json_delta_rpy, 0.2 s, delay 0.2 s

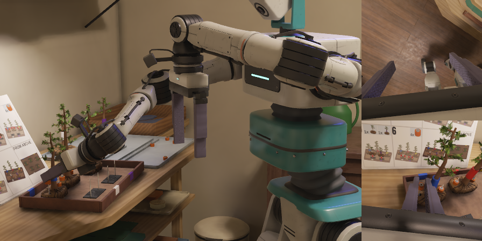R 682 -201 89, 53 -68 -50, -79 -62 0, 14. L 408 165 231, 0 0 -100, 0 -100 0, 128. Base. Camera 853 1406 559, -32 -93 -20, -94 33 -2

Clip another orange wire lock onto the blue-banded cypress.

{"right": {"position": {"x": -0.5, "y": 0.5, "z": -16.0}, "grip": 0.00}}
